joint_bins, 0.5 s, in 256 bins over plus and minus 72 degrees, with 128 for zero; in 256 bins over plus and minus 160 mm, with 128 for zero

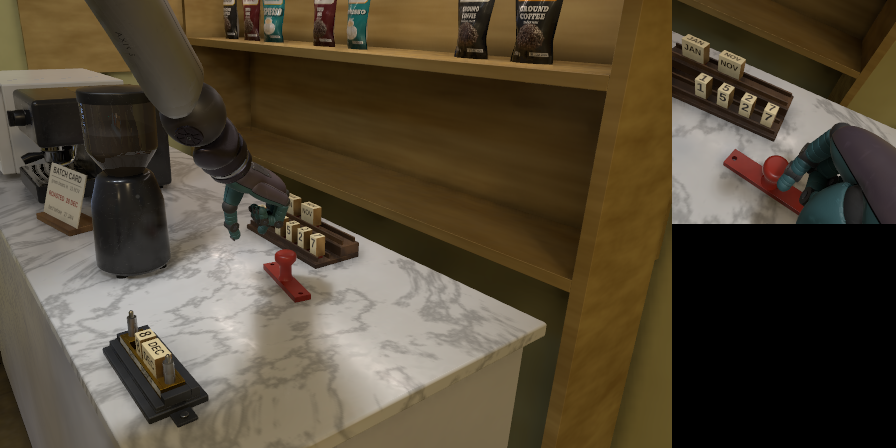R joints -2 43 18 102 51 -6 -35, 596 200 115, -1 31 -95, 100 0 -1, 18, tips 15 24 124, 15 70 126, 6 43 74, -10 40 66, -21 39 59. Torso joints 923. Base. Camera 219 -508 414, 57 75 -34, 80 -60 2

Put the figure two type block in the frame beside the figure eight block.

88 153 71 80 129 165 163 46 128 128 128 128 128 128 128 128 128 128 128 128 128 128 128 128 128 128 128
